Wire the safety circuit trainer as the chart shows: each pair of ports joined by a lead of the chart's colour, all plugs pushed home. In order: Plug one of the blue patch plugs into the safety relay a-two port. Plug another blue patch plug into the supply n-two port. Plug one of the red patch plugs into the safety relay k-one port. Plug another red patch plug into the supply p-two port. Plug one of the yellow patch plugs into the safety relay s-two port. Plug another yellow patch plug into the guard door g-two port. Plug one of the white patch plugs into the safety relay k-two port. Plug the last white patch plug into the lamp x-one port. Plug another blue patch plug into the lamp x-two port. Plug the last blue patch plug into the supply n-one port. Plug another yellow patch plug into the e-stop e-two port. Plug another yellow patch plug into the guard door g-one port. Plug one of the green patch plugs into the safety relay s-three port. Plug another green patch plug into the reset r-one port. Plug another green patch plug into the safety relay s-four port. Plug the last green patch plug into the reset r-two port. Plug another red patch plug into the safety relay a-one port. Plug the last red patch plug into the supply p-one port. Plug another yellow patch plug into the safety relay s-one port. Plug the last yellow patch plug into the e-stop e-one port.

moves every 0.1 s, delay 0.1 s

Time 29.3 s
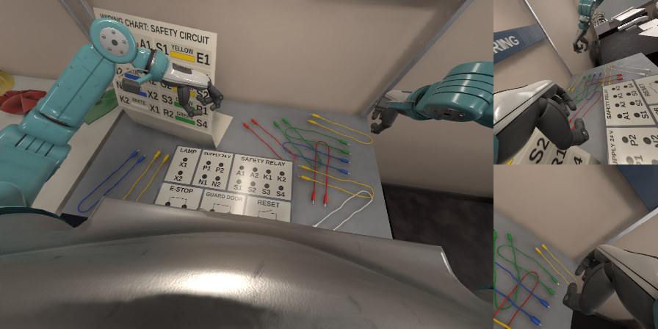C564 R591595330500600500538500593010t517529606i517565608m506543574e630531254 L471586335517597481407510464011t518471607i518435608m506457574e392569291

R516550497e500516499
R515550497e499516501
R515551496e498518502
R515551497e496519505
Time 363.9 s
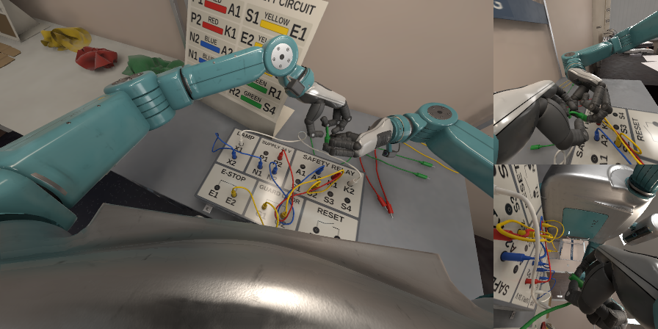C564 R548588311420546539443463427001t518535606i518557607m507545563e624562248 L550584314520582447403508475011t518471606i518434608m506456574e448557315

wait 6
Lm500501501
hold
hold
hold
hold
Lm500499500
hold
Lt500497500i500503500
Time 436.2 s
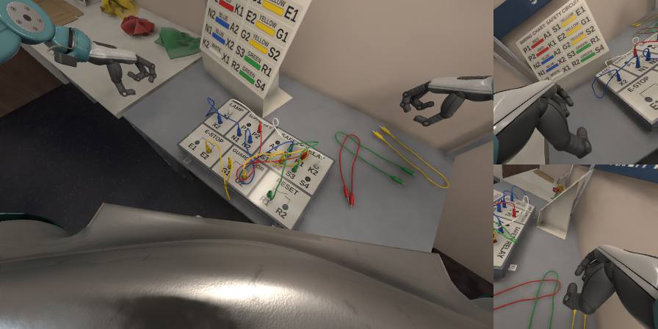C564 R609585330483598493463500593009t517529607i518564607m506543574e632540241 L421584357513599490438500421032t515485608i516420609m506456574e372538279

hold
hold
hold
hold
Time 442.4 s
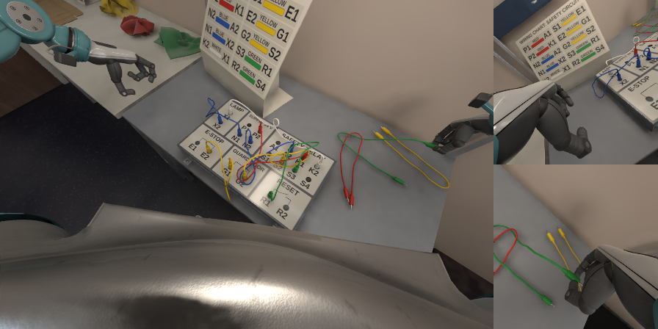C564 R635601315471590466556544570001t518535606i519557607m507545563e632542239 L421584357513599489438500421032t515485608i516420609m506456574e372538278

R482455523500503507500e494495525
R482455521503505508500e496491518
R481454520506507510500e497491512
R483453517508508511500
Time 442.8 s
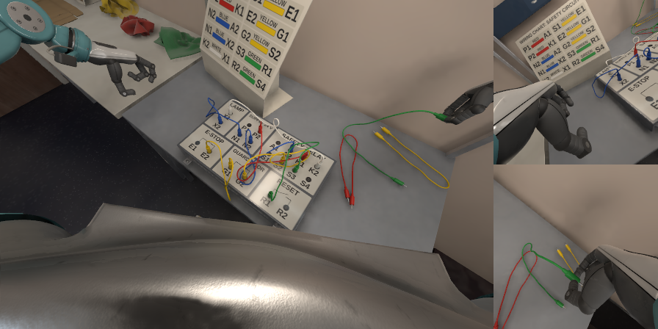C564 R627581324459586469554550568001t518535606i519557607m507545563e630539250 L421584357513598489438500421032t515485608i516420609m506456574e372538278

R486450513508507509500
R490453508505505507500
R494458504503503504500
R497465501
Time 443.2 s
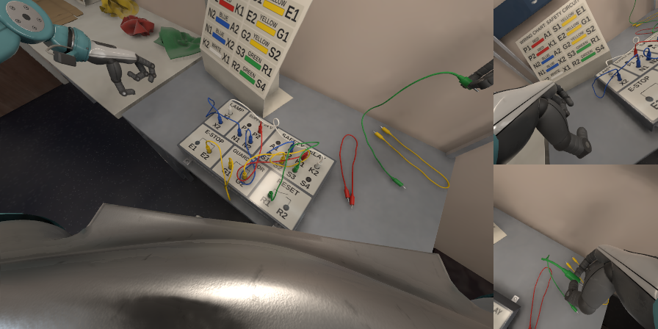C564 R621563330447583480554550568001t518535606i519557607m507545563e629535254 L421584357514599489438500421032t515485608i516420609m506456574e372538278

R499472499
R500482499
R501491500
R500497500
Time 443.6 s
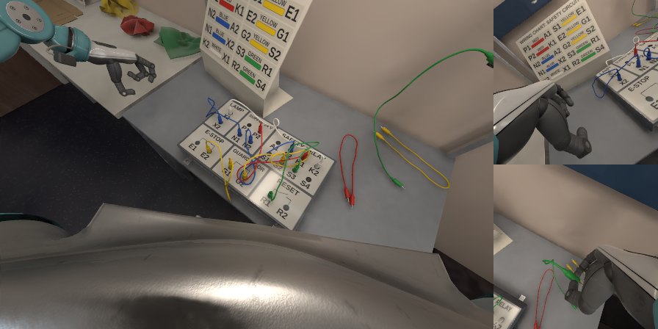C564 R621550330446582482554550568001t518535606i519557607m507545563e628531257 L421584357514598489438500421032t515485608i516420609m506456574e372538278

hold
hold
hold
hold
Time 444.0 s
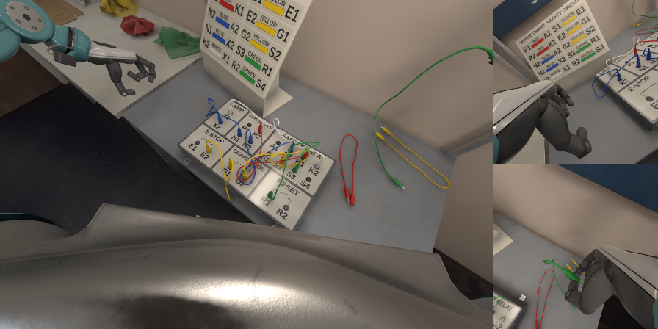C564 R621550330446582482554550568001t518535606i519557607m507545563e628531257 L421584357514598489438500421032t515485608i516420609m506456574e372538278

hold
hold
hold
hold
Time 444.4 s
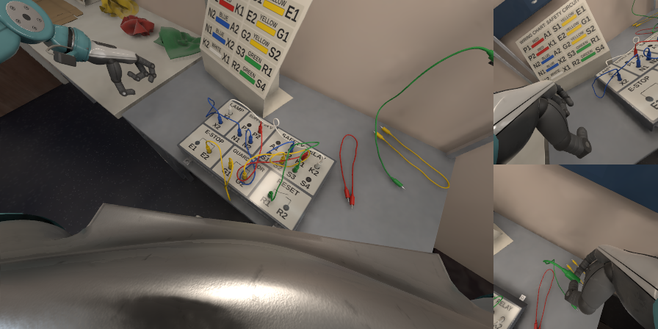C564 R621550330446582482554550568001t518535606i519557607m507545563e628531257 L421584357514598489438500421032t515485608i516420609m506456574e372538278

hold
hold
hold
hold
hold
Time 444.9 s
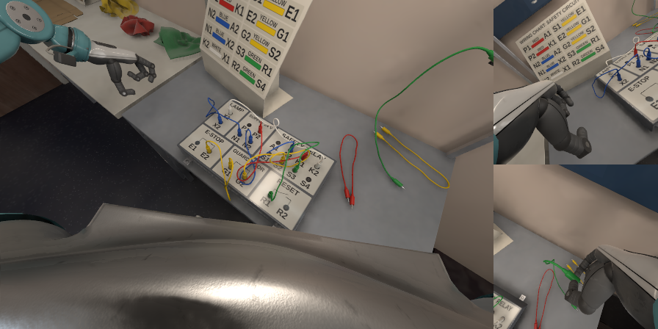C564 R621550330446582482554550568001t518535606i519557607m507545563e628531257 L421584357514598489438500421032t515485608i516420609m506456574e372538278

hold
Rt500505498i501493496
hold
hold
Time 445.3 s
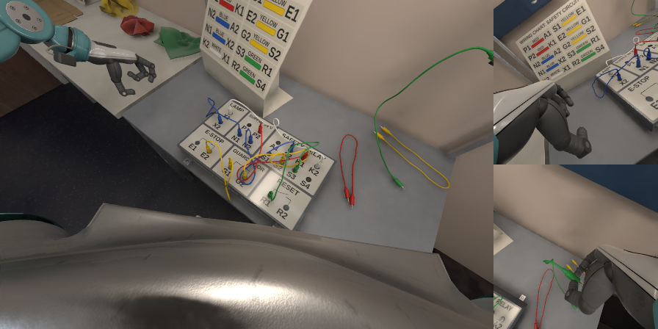C564 R621550330446582482554550568001t518534606i518557607m507545563e628531257 L421584357514598489438500421032t515485608i516420609m506456574e372538278

hold
hold
hold
hold
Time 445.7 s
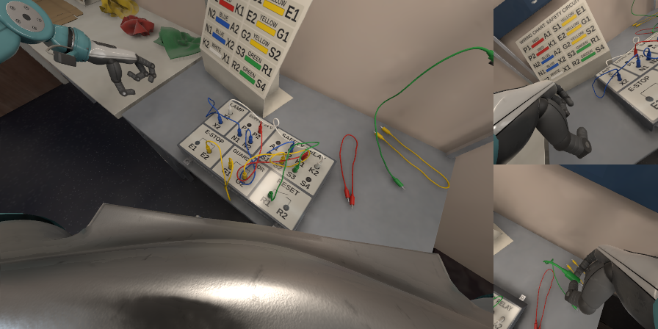C564 R621550330446582482554550568001t518534606i519557607m507545563e628531257 L421584357514598489438500421032t515485608i516420609m506456574e372538278

R505508500502499500500 L512498496500503500500t501499499i501502499
R512517499503498500500 L525495491500506499500t501493498i501508499
R521529499505497499500 L538493486501509498500t502488498i502512499
R526539499507496498500 L546494483501511498500i501511500
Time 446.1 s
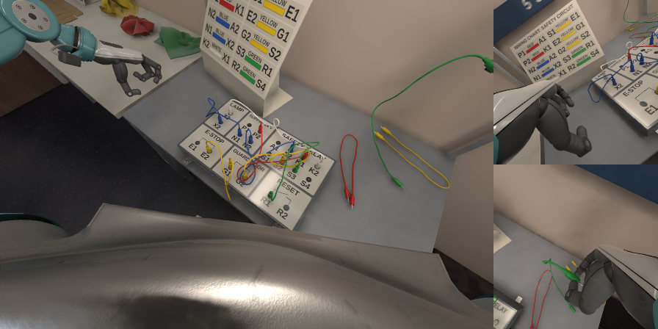C564 R624555330447583483553548570001t518534606i519557607m507545563e629533255 L428583355514598489434501425027t516482607i516425608m506456574e373538279

R522544497510495499500 L549495482500513498500t501492500i500505500
R514544494512494501500 L550495482500513498500t500501500i500501500
R505541491512494503500 L549495482501512498500i500502499m500500499e512501518
R497536490511494505500 L549496481500512498500i500502500m500501500
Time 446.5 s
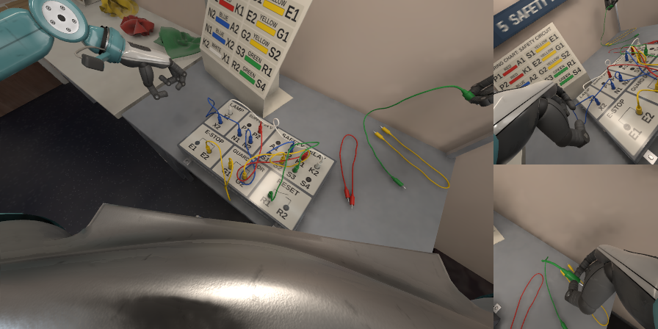C564 R632574328448585491546537580001t518534606i519557607m507545563e632538245 L449581347514598487421503439015t517474607i517432608m506456574e376540284

R491532489511494507500 L549496482500512497500t500497500m500500501
R487529489511494508500 L549496482500512497500m500500501
R484526489510494509500 L550496482500512498500t500499499i500502499
R481525488509493510500 L550496482500513498500t500497498i501505498m500500498
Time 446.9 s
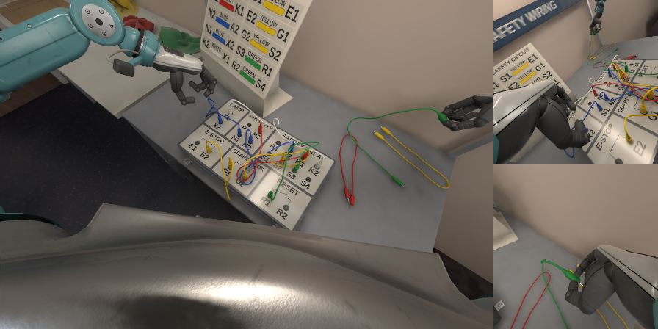C564 R627587324440580499535527589001t518534606i519557607m507545563e633539233 L470579339515598485412506453013t517473607i517434608m506457574e383541293

R479524487508493511500 L549496482500513497500t500501500i500501500m500499500e529504525
R477522487507493512500 L549496481500512497500t500498500i500502500m500500499e531502524
R476519487507493513500 L549497481500512498500i500498501m500500501e533503523
R475518487506493513500 L549497482499512498500e537504523
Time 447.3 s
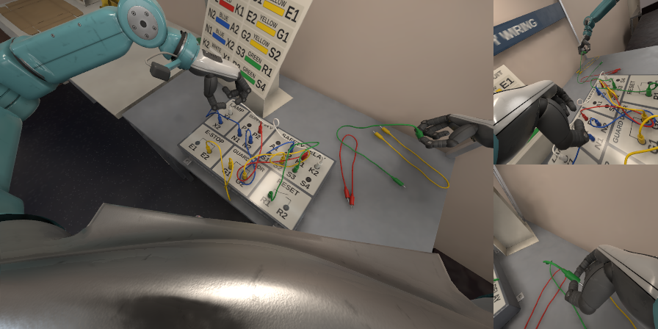C564 R618596319428569501522521595001t518534606i519557607m507545563e634539228 L492578331514597482405509471011t517472606i518436607m506456573e395544304

R473517486505493513500 L549497482499512498500e539504521
R471515486504493514500 L549497481499512497500e542503519
R469512485503493515500 L549497481500512497500t501500501
R468510485502493515500 L549497482500512498500
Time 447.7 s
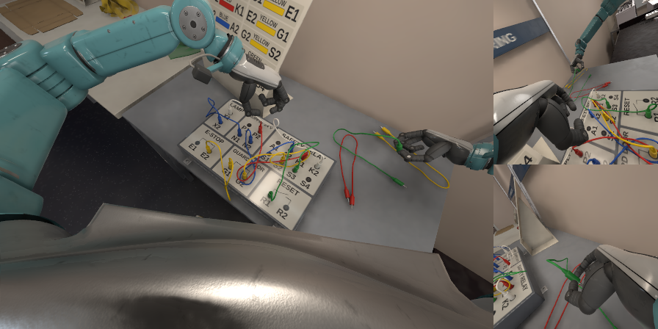C564 R607602313417556498510518598001t518534606i519557607m507545563e633542227 L510576324514597479402511486011t517471606i518435608m506457574e412545313

R467508485501494515500 L548497482499512498500
R467505485500494515500 L548498482499512498500
R466500483498495515500 L548498482499512497500
R465497482496496515500 L548498481499512497500e551499500
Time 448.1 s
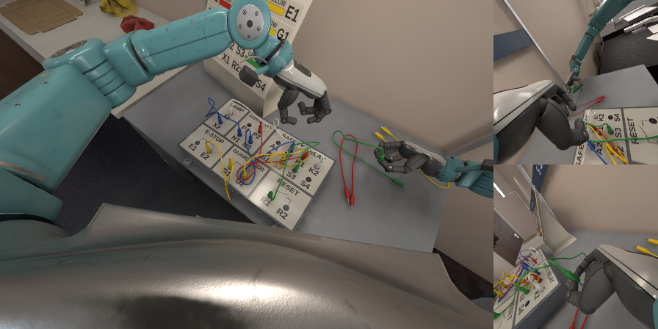C564 R591604306407534490495517598001t518534606i519557607m507545563e632548227 L533575315512596475401514506011t518471607i518435608m506457574e433546318

R463490482493497515500 L549498481499512498500
R462482482491499515500 L549499481500512498500
R466475483489501512500 L546500481499511498500e551492490
R471470485488503509500 L542500483499510498500e547484488
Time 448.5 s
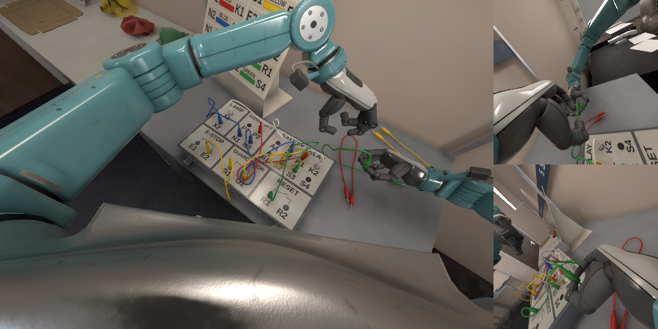C564 R575598298402512485488526596001t518534606i519557607m507545563e631553221 L554575307509595471404517524011t518471607i518435608m506457574e456546316

R477473489490503507500 L536501486500508498500e540483487
R484482492493503506500e498498486 L527503489500506499500e531488488
R491491495e497505489 L516503493500504499500e520493492
R496497497499500502500e497506493 L507502497e509495497
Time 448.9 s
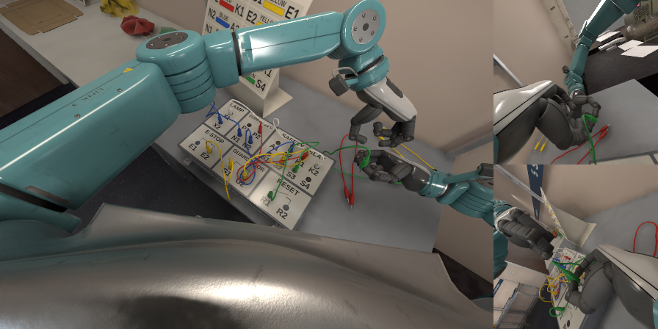C564 R566588294401501488489537592001t518534606i519557607m507545563e631548214 L568575301507595469408518535011t518471607i518435608m506457574e473540311

Re498505497 Le502497500
L500500500500500500500
hold
R500500500
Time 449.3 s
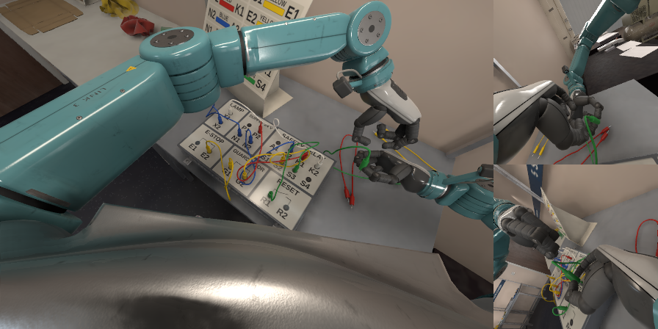C564 R565588293401500488489537592001t518534606i519557607m507545563e630550212 L569575300507595469409519536011t518471607i518435608m506457574e476538310

hold
L500501500500498500500
L500502499500495501500
L499502498500493502500
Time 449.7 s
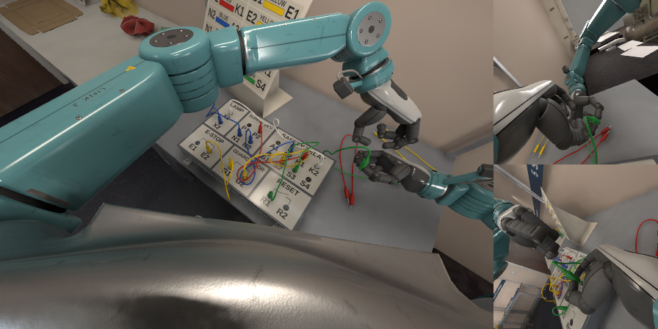C564 R565588293401500488489537592001t518534606i519557607m507545563e630551213 L569576300508595469408519534011t518471607i518435608m506457574e475538310

L498502498500492502500
L498503498500491502500
L499503498500491502500
L499503497500491503500
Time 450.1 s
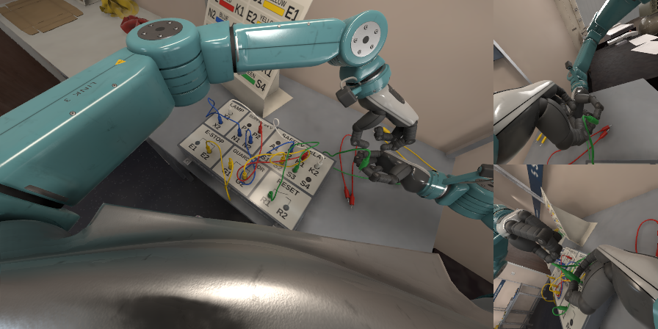C564 R565588293401500488489537592001t518534606i519557607m507545563e630550213 L568577300508595470404515522011t518471607i518435608m506457574e472537312

L499503498500490503500
L499503498500490502500t499500499e494488503
L499504498499491502500
L499504498499491502500e496496502
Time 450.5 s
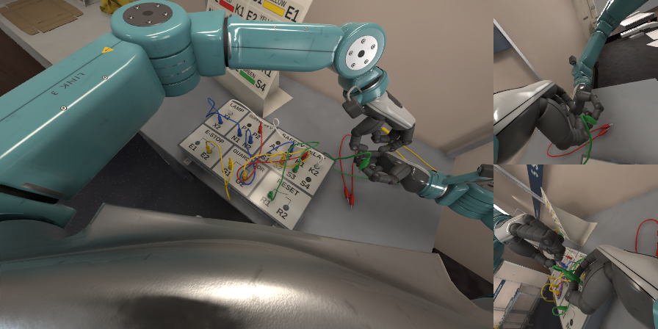C564 R565588293401500488489537592001t517534606i519557607m507545563e630551213 L568578299509595471401512508011t517471606i518435608m506457574e469533314

L500504497499491502500t500501500e497502502
L500503498500491502500e497503501
L499503498500491503500e498503501
L499504497499492502500t501500501
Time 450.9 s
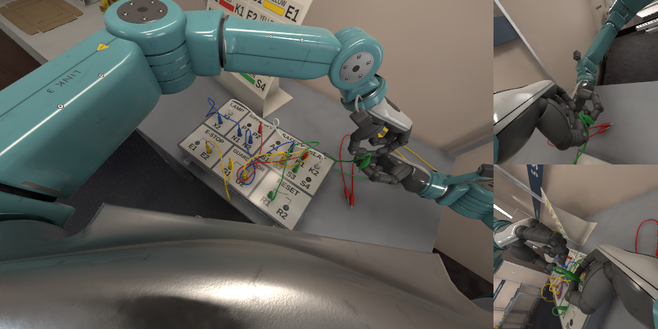C564 R565588293401500488489537592001t517534606i519557607m507545563e630551212 L568579298510595471400508495011t517472606i518435608m506457574e467533314

L500506497499493501500e500505500
L500506498500495501500e499505500
L500508496
L501507497
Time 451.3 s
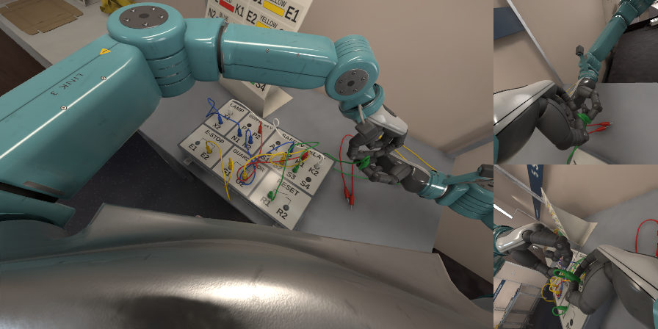C564 R565588293401500488489537592001t517534606i519557607m507545563e630551213 L568581297510595471401506486011t518472606i518435608m506457574e467534314

L501503498
hold
hold
hold
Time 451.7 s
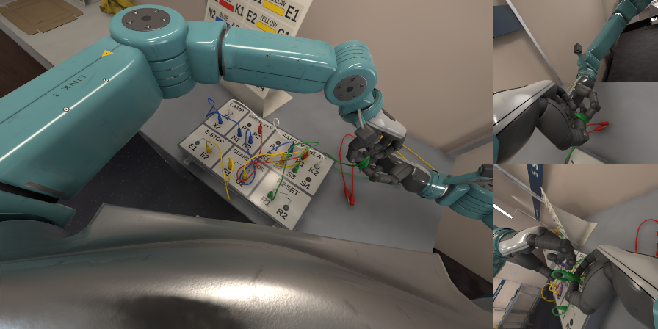C564 R565588293401500488489537592001t517534606i519557607m507545563e630550213 L568583296510595471401506486011t518472606i518435608m506457574e467535314

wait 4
Lt499500500
Lt500497500i500503500
Rt502506497i501494497 L499501499t500495500i500505500
hold
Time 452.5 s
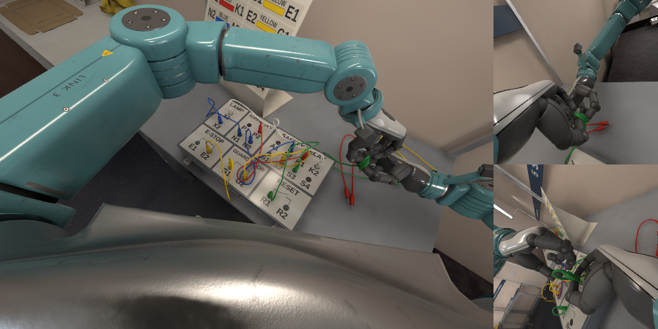C564 R565588293401500488489537592001t517534606i519557607m507545563e630550212 L568583296510595471401506486010t517471606i518436608m506457574e467535314

L499500499i500505500
Lt500498500i500505500
Li500505500
Lt501498500i501505500
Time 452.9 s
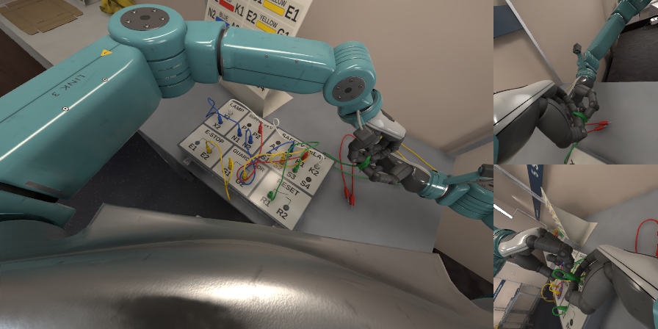C564 R565588293401500488489537592001t517534606i519557607m507545563e630550212 L567583296510595471401506486002t517466606i518442608m506457574e467535314

Lt501497500i501505500
Lt500497500i500500499
Lt500496500
Lt500499499i500503498
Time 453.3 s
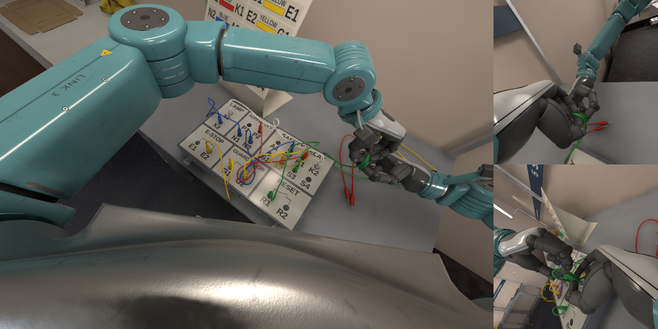C564 R565588293401500488489537592001t518534606i519557607m507545563e630550212 L567583296510595471401506486000t517464607i519444608m506457574e467535314

Lt501496497i501508497m500500498
Lt501493495i502511495m500500497
Lt501491495i502511494m500500497
L499501500m500500498
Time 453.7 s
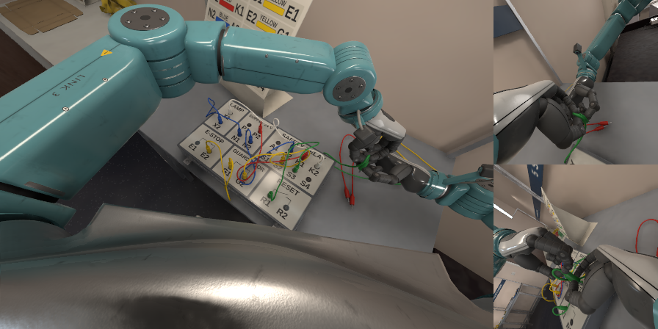C564 R565588293401500488489537592001t518534606i519557607m507545563e630550212 L568583296510595471401506486000t518464606i519445608m506457572e467535314

Lt501494497i501506496
Lt500500499i498500498m500500502
Lt500504500i497494500m500500504
Lt500505500i498492500
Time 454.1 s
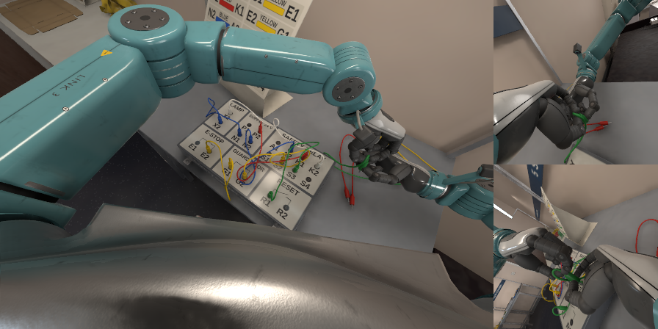C564 R565588293401500488489537592001t518534606i519557607m507545563e630550212 L567583296510595471401506486000t517464606i520445607m506457572e467535314

Lt500505501i498492501
Lt500504501i498496500
Li499500500
Li500501500
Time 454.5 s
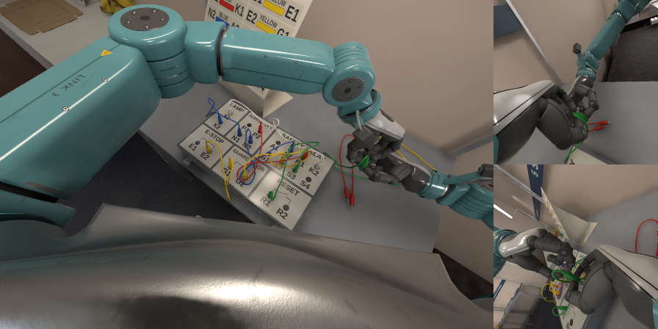C564 R565588293401500488489537592001t518534606i519557607m507545563e630550212 L567583296510595471401506486007t517469606i518437608m506457574e467535314

L500498500t501501501
L499497500t501500501
hold
hold
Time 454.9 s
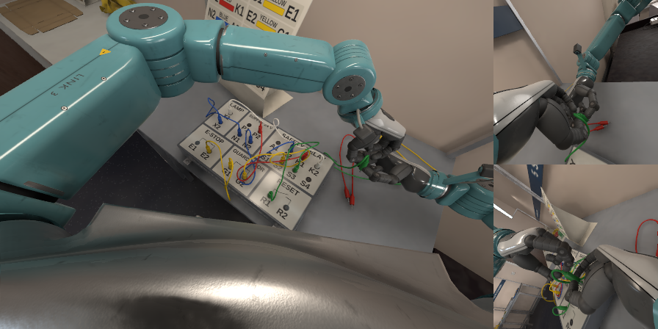C564 R565588293401500488489537592001t518534606i519557607m507545563e630550212 L567582296510595471401506486008t518469607i518438608m506457574e466535315

Lt500499500
hold
hold
Lt500498499i500503500
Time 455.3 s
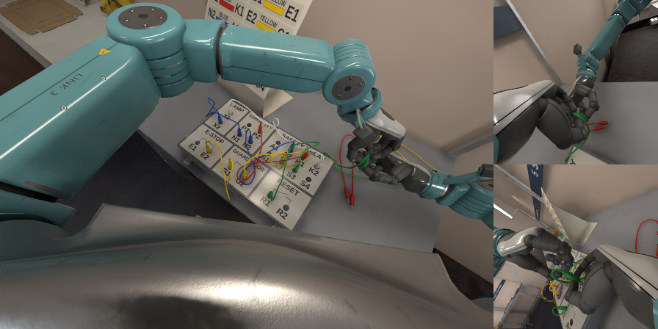C564 R565588293401500488489537592001t518534606i519557607m507545563e630550212 L567582296510595471401506486007t518468607i518438608m506457574e466534315

Lt500496499i501505500
Li501505500
Lt500497500i501505500
Lt500498500i500505500
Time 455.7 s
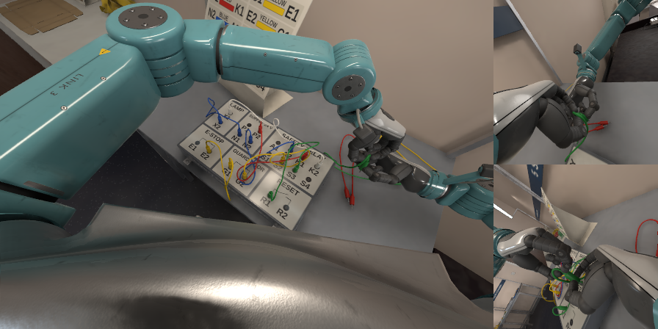C564 R565588293401500488489537592001t518534606i519557607m507545563e630550212 L567582296510595471401506486001t517465606i519442608m506457574e466534315

Lt500498500i499500499
Lt500498500
Lt500497500i500499499
Lt500497500
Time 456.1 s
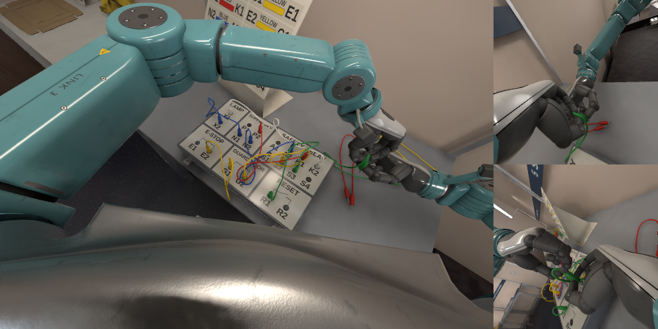C564 R565588293401500488489537592001t518534606i519557607m507545563e630550212 L567582296510595471401506486000t517463607i518443608m506457574e466534315

Lt500496500
Lt501498500
Lt501497498i501504499m500500499
Lt501494495i501508496m500500497
